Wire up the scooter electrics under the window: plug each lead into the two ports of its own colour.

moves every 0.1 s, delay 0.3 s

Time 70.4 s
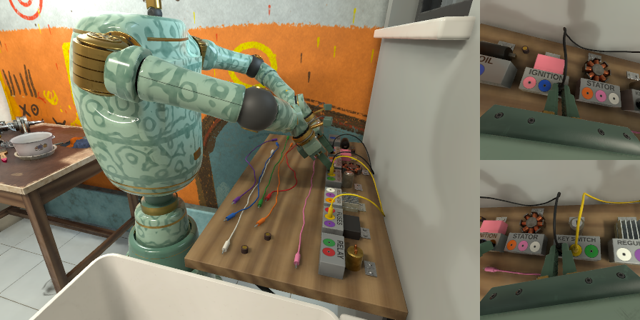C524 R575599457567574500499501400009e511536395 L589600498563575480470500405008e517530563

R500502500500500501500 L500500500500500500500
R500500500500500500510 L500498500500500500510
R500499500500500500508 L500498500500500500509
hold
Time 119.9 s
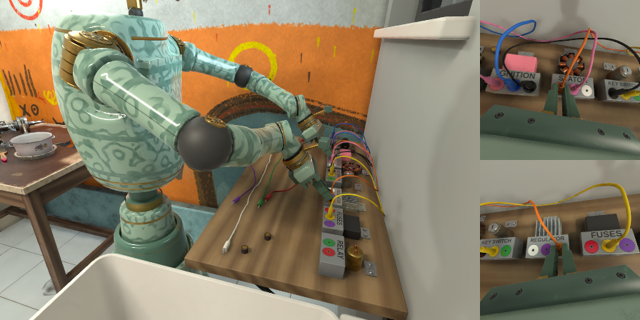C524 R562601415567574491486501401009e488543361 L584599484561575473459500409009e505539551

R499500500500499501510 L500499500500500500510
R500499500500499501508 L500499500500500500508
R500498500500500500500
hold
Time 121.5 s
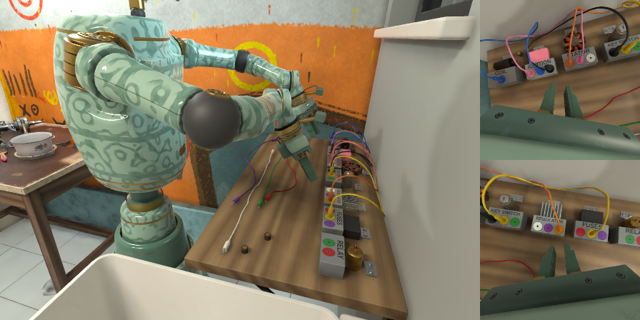C524 R549587416545589489508484402017e490531357 L571584498547587487433526430021e503525563

R483502509488486523500 L499505527525519507500
R484504510488486522500 L499506527525518506500
R486506511488485521500 L499505526524519506500
R486507511489485521500 L499505526524519506500
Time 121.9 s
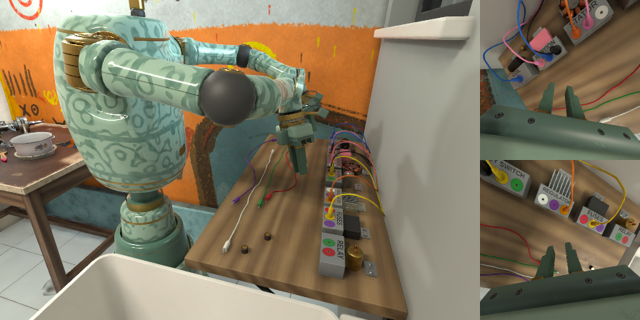C524 R541585419518596480536475410021e496524365 L570586510537592508414537465021e504520561

R487508510489486521500 L499506525524519506500
R488509510488486521500 L499507524524519506500
R488509510488486521500 L499507524524518506500
R488510510489486521500 L498509524524518506500
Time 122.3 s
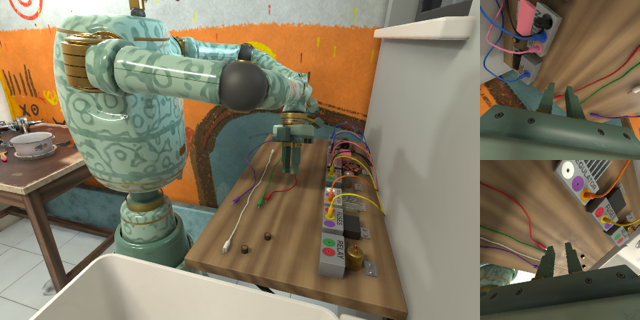C524 R535588424493593464563476426021e502522380 L570589522534589530406535505021e506519559

R488512510489486521500 L498510524524519506500
R488516511489487520500 L498514526523518506500
R488519511490488516500 L498518528520515505500e498508501
R489518510494492510500 L498518526512509503500
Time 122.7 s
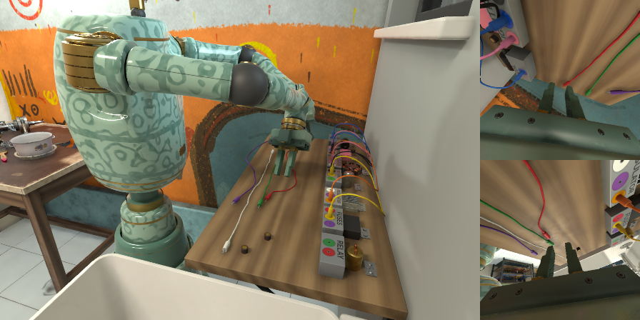C524 R530593428475580445582488444021e504525399 L569592532538578550410518540021e507520557

R492514507498497504500 L498513519505504501500
R495508503 L498507510
L499502503
L499500500500500500500
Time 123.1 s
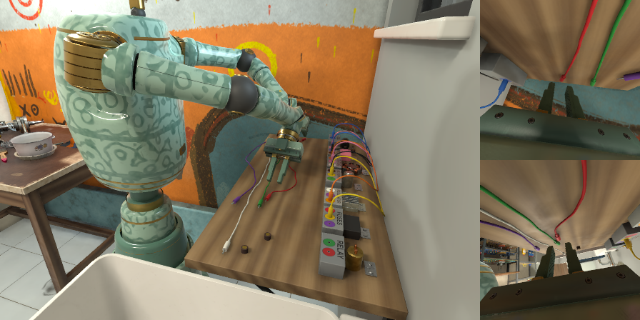C524 R526600432468567433591500458021e500533418 L569600543544567560419501559021e506524557

hold
R500500499 L500499501
R499500494 L503500504500501500500
R497501489500501500500 L506502508500502500500
R495503484 L509504511500503500500
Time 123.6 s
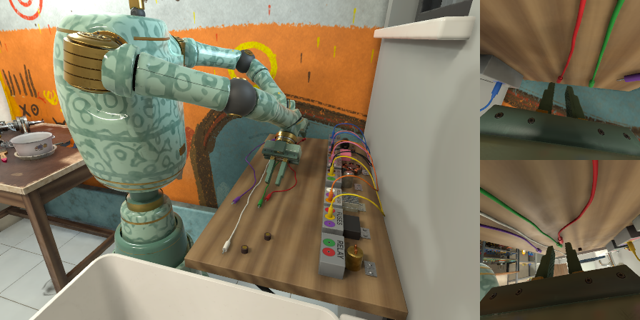C524 R525601433468567433591500458021e500535419 L569601545544567560419500559021e505525558

R494506482500502500500 L510506513499503500500
R496509486 L507509510
R498511493 L503511504500501500500
R501508496 L501510501
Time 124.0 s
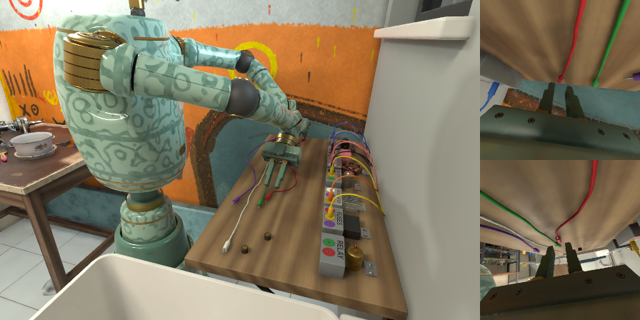C524 R524602429468567433590500457021e501534414 L571602548546567559421500561021e505525560

R503504497 L500507500
R503502498 L499504500
R503501498 L499503500
R502501499
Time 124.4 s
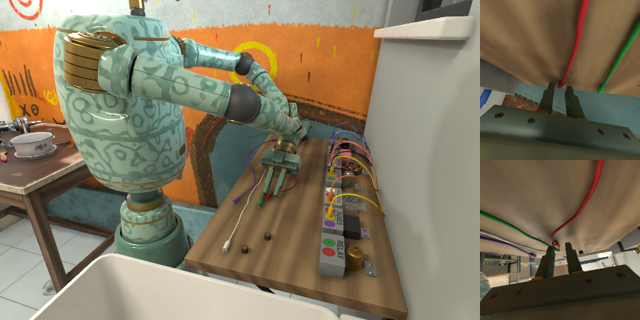C524 R523606424467567433590500456021e501537411 L574606551546567558422500563021e504528559

R501502500
R500503500
R500503500
hold
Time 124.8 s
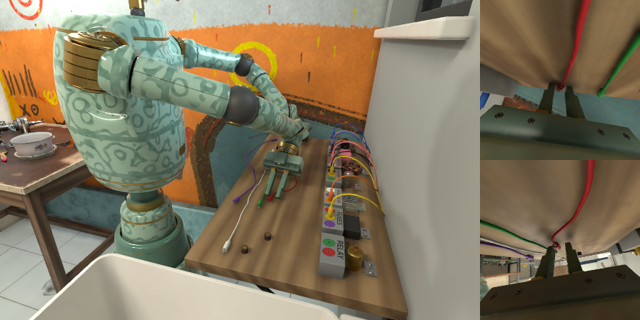C524 R525607424467567433590500456021e500538411 L573607551547567558422500563021e505528559

hold
hold
R498501499
R497501498
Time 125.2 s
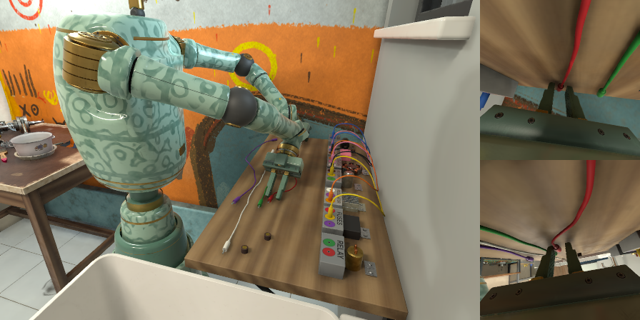C524 R525608424467567433590500455021e500539412 L573607551547567558422500563021e505528559

R497501498
R498501498500500500478 L499501500500500501478
hold
hold
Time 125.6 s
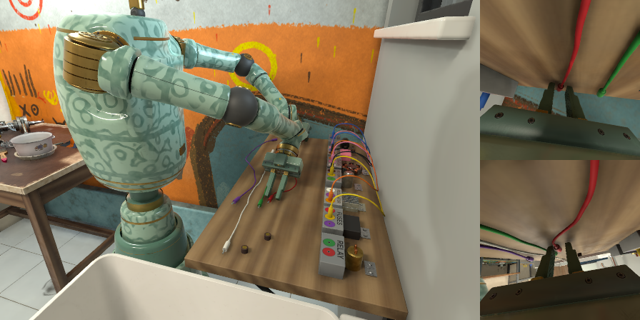C524 R524608424467567433590500456022e500539411 L573607551547567558422500563021e505528559

hold
R499499499 L499499501
R499489498 L499490500
R499476497500501499500 L499477497498499500500
R500462489502504494500 L499462487494495499500
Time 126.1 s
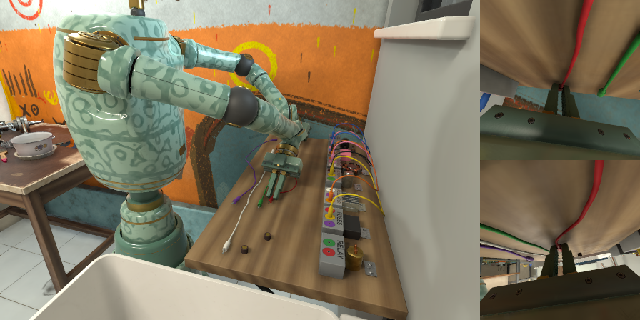C524 R524608423467567433590500456009e500539411 L574607550547567558422500563009e505528559

R502453477504509489500 L500453476488491498500e502473503
R506454466507514483500 L503454464481487498500
R510458459508517478500 L505458456476483498500
R513462453509519475500 L507463449473481498500
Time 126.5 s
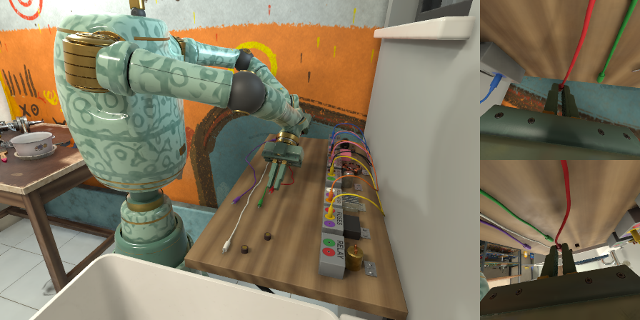C524 R524596420470570436588495453009e503529404 L573596547544570555420504559009e504524561

R515467451509519475500 L508468446473481498500
R517472450509519476500 L509472442473481497500
R519475448509519475500e464496440 L510475439473481497500
R520479448509519475500 L510479438474481497500
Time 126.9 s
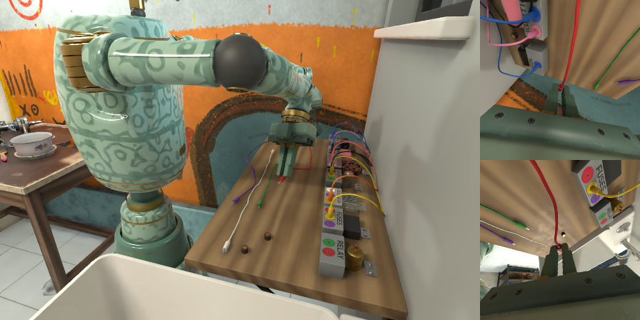C524 R529579402481586452568476431009e501512375 L576579528535586537408523532009e507514558

R520482450509519475500 L510481437473481497500e508495477
R521485455508518475500 L509486439473482497500e507498479
R521488460508518474500 L509489441473482497500
R521492467509518474500 L508492443473481497500
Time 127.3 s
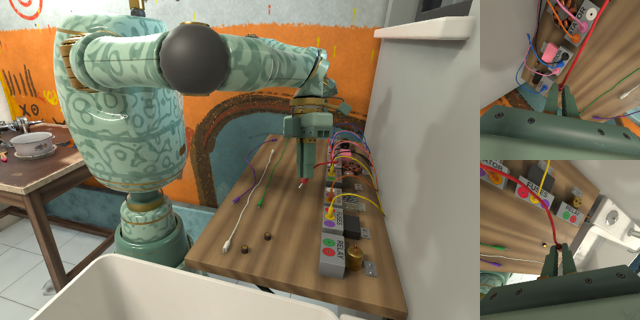C524 R537569380504595468535469412009e486509349 L580569501532594511406532493009e511510548

R521495474509518474500 L507495445473481497500
R520497482509518475500 L504498447473481496500
R519499489509518475500 L502499446473482496500
R515499493508517477500 L496500441475483497500e503510483
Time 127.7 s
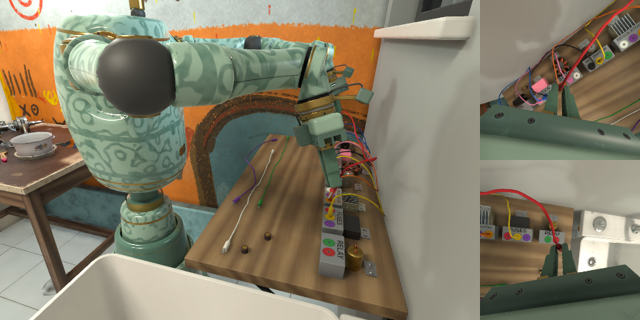C524 R547565364532592476498475403009e472512336 L584564476536592483414525456009e514511539

R511500495507514480500 L490500435479486497500e503507475
R506501497505509486500 L484500432486491497500
R502501500502505493500 L481500433492495498500
R501500501501502497500 L480500435
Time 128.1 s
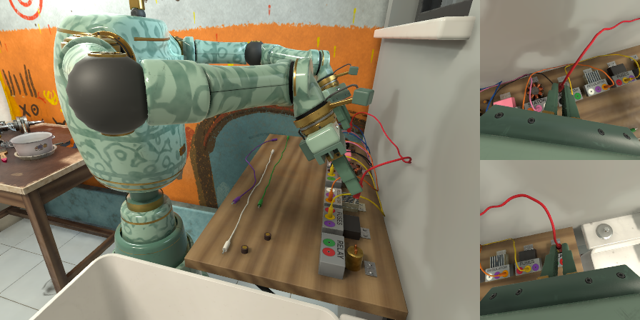C524 R554564359556579475467493406009e465516331 L584564451546580462431506428009e515516532

R500500502 L479501435
R499502501500500500500 L479502436e489500441
R498506501 L478506437e484503440
R492524503 L476524454e484513458
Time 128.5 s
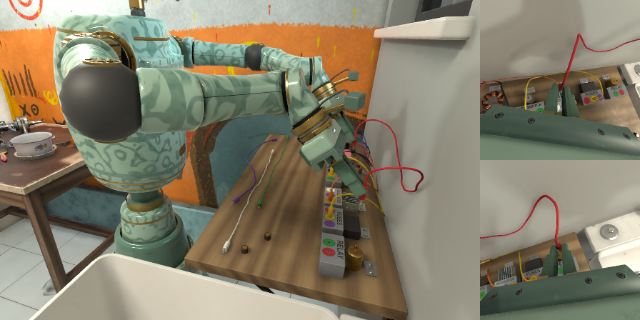C524 R556564359562574474460501408009e463518331 L576564423550575457436499423009e516518514

R485542505 L474544473e488523477
R480549507 L475552492e494526496
R479548508 L476550503e498525505
R484539506 L484540505e498521505
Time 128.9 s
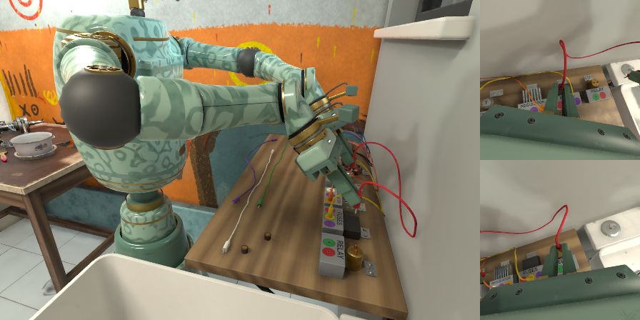C524 R553571359562574474460501408009e463520331 L566571400551575457436499423009e510520490

R492526503 L492527503e497515501
R498513501 L497514501e497507500
R500504500
hold
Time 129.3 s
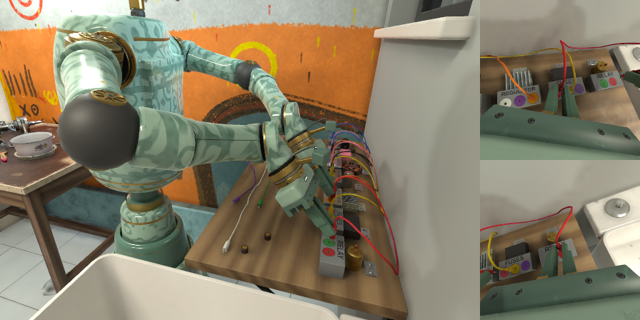C524 R546590362562574474460501408009e460527330 L558591400551575457436500423009e508531490

R499499500
hold
hold
hold
L500500501
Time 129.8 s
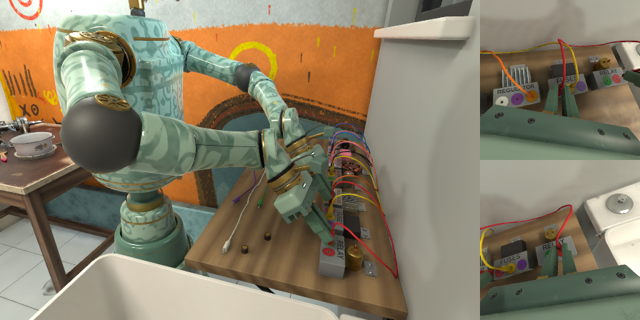C524 R546592362562574474460501408009e461528331 L558593400551575457436500423009e508532490

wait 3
R499502501 L500501500499500500500
R499504502499500500500 L499503500
R500504502 L499504500
R500503501 L500504500
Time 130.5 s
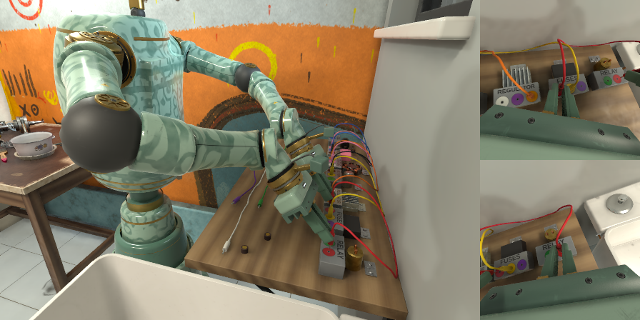C524 R546592362562574474460501408009e461528331 L558593400551575457436500423009e508532490

R499504500 L500504500
R499505500 L499504500
R500504500500500501500 L499503501
R500504501 L499503501
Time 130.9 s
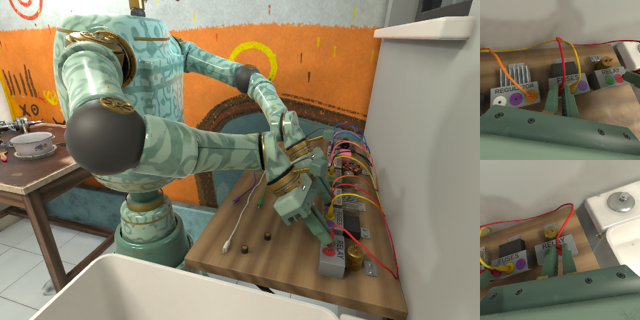C524 R546594362562574473460500408009e461529331 L558595400551574457436499423009e507534489

hold
L500502500
R499501500
hold
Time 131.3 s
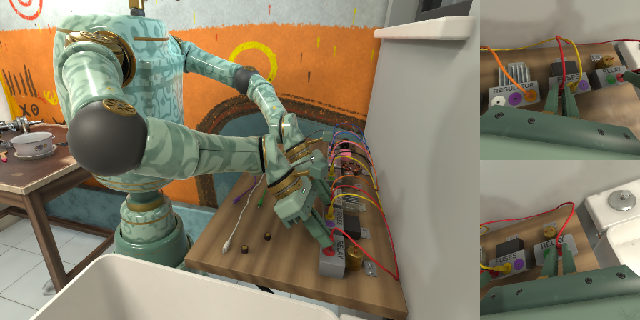C524 R546595362561574473460499408009e462530332 L558596400551574456436499423009e507535489

hold
R499504501501500501500 L499504500501500501500
R499508501 L499507500
R499512501501500502500 L499511500501500502500
R499515501502500503500 L499514500502500503500
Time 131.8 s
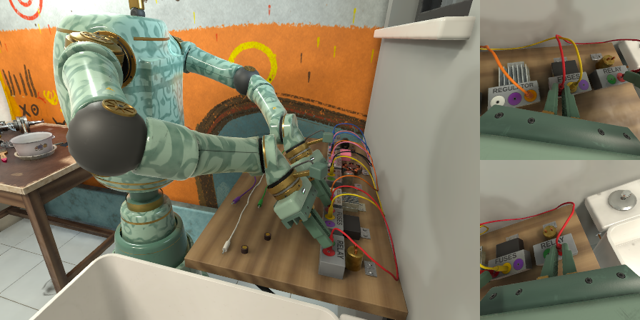C524 R546595362561574473460500408009e462530332 L558597400551574457436499423009e507535489

R499516500502500504500 L499515500
R499516501 L499516500502500503500
R499517501 L499517500
hold
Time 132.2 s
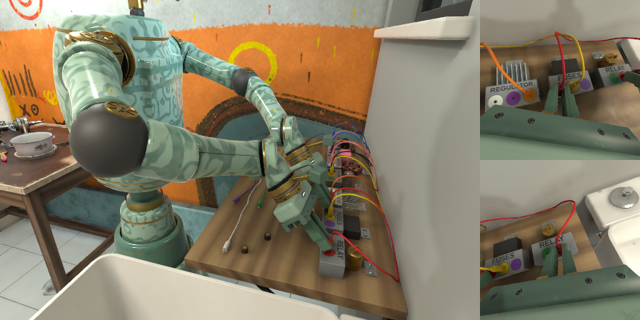C524 R546598362561575473460500408009e462531332 L558598400551575457436499423009e506536488

hold
R500510500502500504500 L499510500502501503500
R500505500501500502500 L500504500501501501500
R500502500501499501500 L500501500500500501500
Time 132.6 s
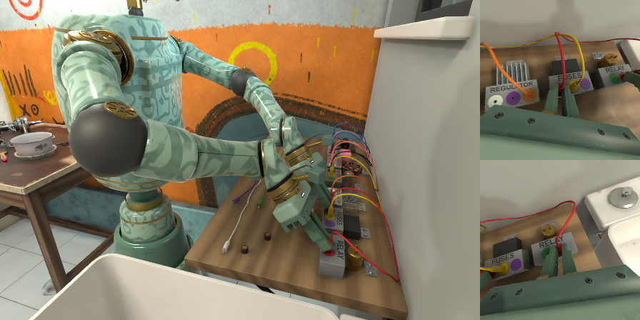C524 R546598362562574473460500409009e462532332 L558598400551574457436500423009e505536487

R500500500500499500510 L500499500500500500510
R500499500500500500509 L500499500500500500509
hold
hold
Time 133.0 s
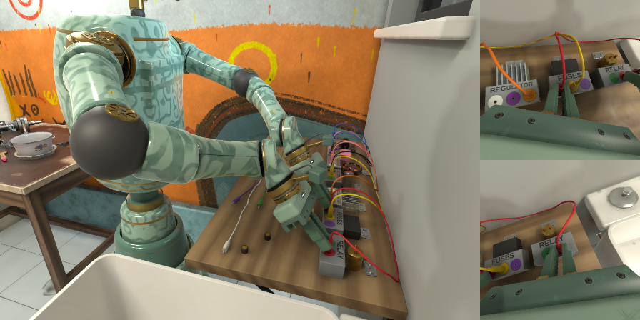C524 R546598362561574473460500408009e462532332 L558598400551574457436499423009e506536489

R499499501 L498497501
R496496502 L494491505e506491510
R492491503 L488482512
R486483506500499501500 L481471522502501500500
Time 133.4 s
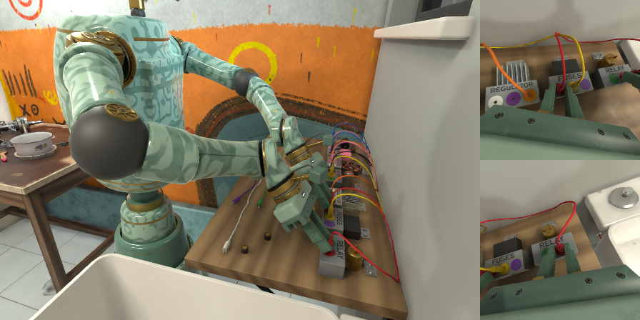C524 R546597362561574473460500408018e462531332 L558598400551574457436499423018e506536489

R482478509499498502500 L476465533504503501500
R479477512497495506500 L481473550509505504500e516469546
R478480516494491512500 L490487563515508506500e512469547
R480486522492486518500e512486503 L498499567520511507500e507473542
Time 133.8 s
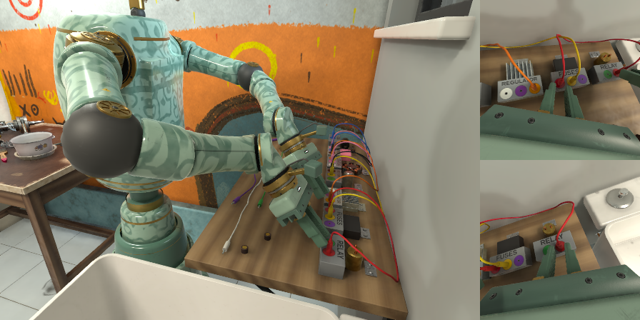C524 R543594363561575474460500408018e460530330 L553591405551575457435500424018e511531497

R482492526490482522503 L501505567523512508504
R485497528489480524500 L503506566524512508500
R487502529488479525500 L503505565524513508500
R490505529488480524500 L503506563523513509500
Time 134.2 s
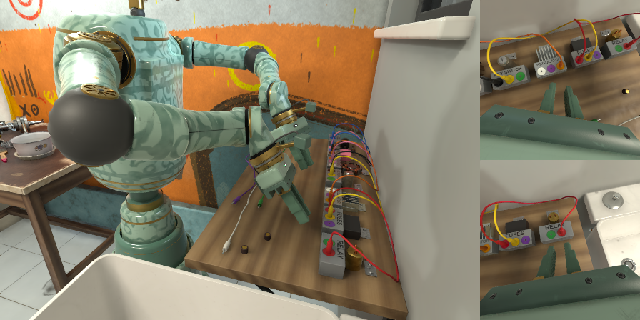C524 R534585370552581475474487404018e460525330 L548584429542585468427510432018e516519516

R491505529489480524500 L503506563523512509500
R492506529489480525500 L503506564524512508500
R492505528489480524500 L503505563524512508500
R492506528489481523500 L504505562523512508500
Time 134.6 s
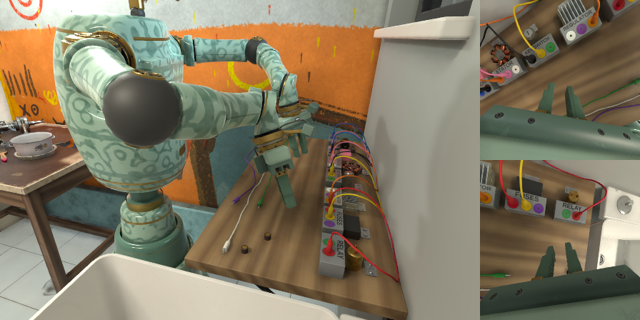C524 R528586382530591472511468406021e474522337 L549586456527596492414520453022e516512528

R492506529488480524500 L504505563524513508500
R492506529488480524500 L503506562523513508500
R493507529489481523500 L503506562523512508500
R493508529489481523500 L503506561523512507500
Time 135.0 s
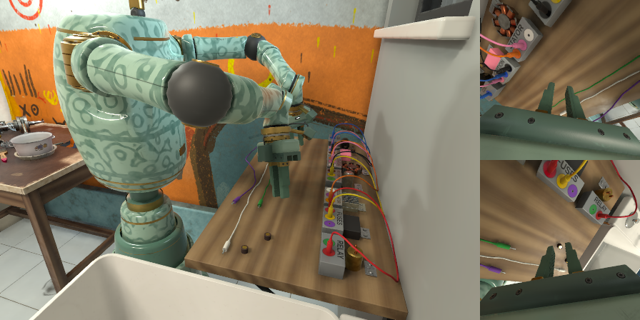C524 R525588394506592462550464421021e489520353 L551589483518596520405522476022e515510534

R493510528489480523500 L504508561524512507500
R493512529490481522500 L504512563523512507500
R493514530491483521500 L503515565521511507500e494519520
R492515529492487516500 L503516564516509505500e491524527
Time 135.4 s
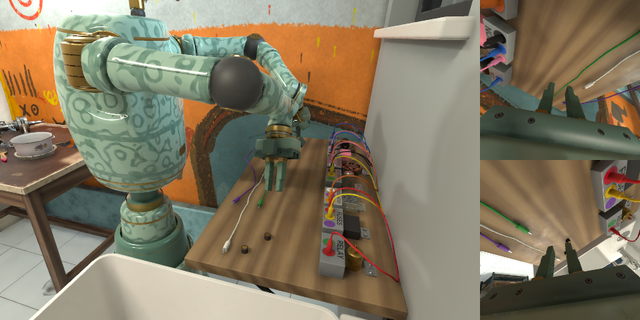C524 R522591406489582445581475447021e501520375 L552592509514587548401515501022e514510539

R493515526495491510500 L503516560511506503500e487525532
R494513520498495505500 L501512546506503502500e487518527
R496509512 L500507531503501501500
R497504506 L500503515
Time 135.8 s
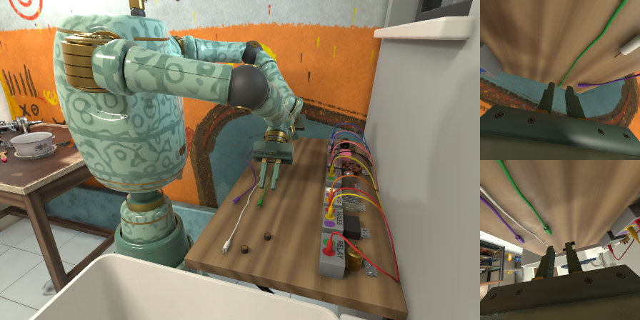C524 R519597418481569430596497471021e504526398 L554598536515571568402503519022e511517547

hold
L500500500
hold
R500500499 L500500501
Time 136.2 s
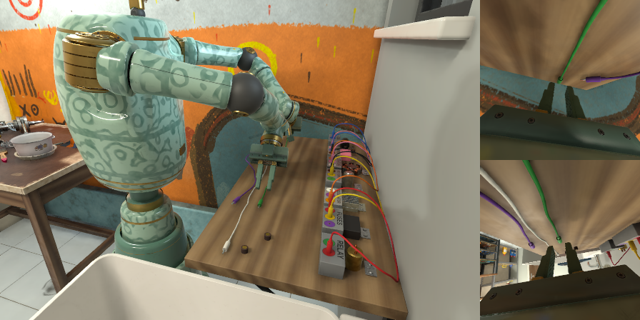C524 R517601425481566428597501475021e503530406 L555601550516568572402500522022e507522555

R499501494 L500500505
R497502489500501500500 L502501509500501500500
R496503484500502499500 L503503514500502500500
R495505483500502499500 L503505516
R496509487 L502508512501501499500
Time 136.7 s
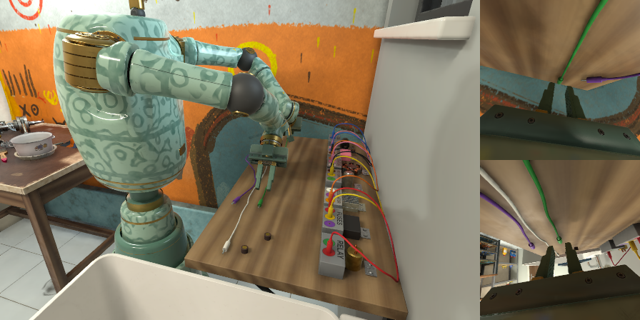C524 R517602424481567428597500475021e503531405 L555602551516568572402500522022e507523556

R498512494 L501510505
R499510498 L500509501
R499507500e497510498 L500507500
R500504500 L500504500
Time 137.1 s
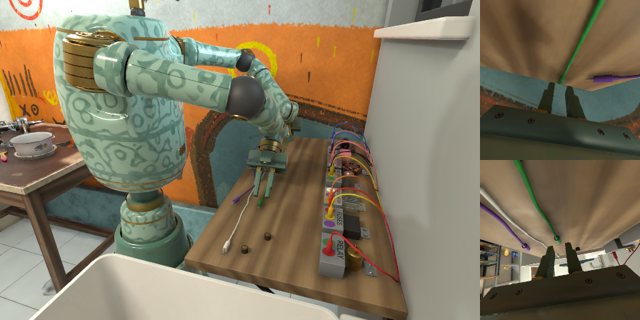C524 R516604418480567428596500473021e503532399 L556604557518567572403500524022e505524559

R500503500 L499503500
hold
hold
R500501500501500500478 L499502500499500501478
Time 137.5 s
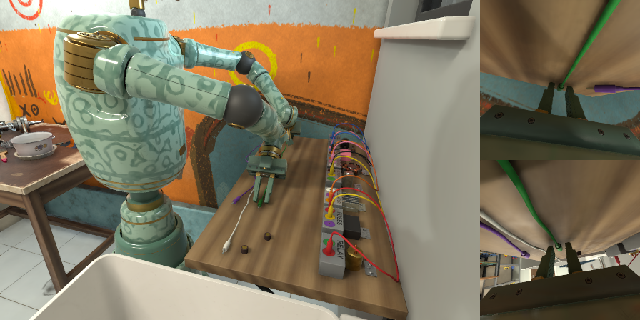C524 R516608417480567428596500473022e502536398 L557607557518567572403500524022e506526558

hold
hold
L501501500
R500495499 L501496499
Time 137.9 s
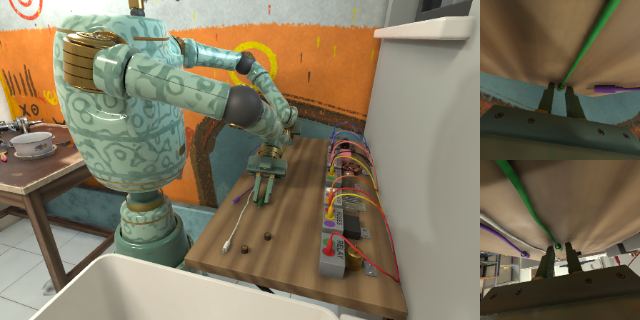C524 R516608417480567428596500473019e502536398 L557607557518567572403500524020e506526558

R499485499 L501485499
R501470495501502497500 L501469494497498498500
R502456488504507492500 L501456484492495497500
R507453480507512487500 L505453474487491495500
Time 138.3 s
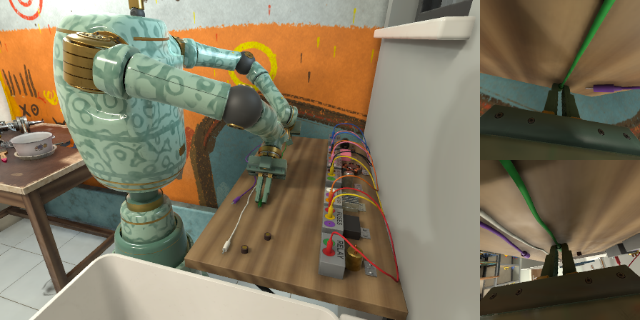C524 R516607417480567429596500473009e502535398 L557607557518567572403500524009e506526558

R512456473510516482500e493463447 L511456466481488493500
R517462468512519478500e485473441 L516462460477486492500e502476497
R520467465512519477500e479481441 L518467456476485491500
R522471463512519478500 L520471453477485491500
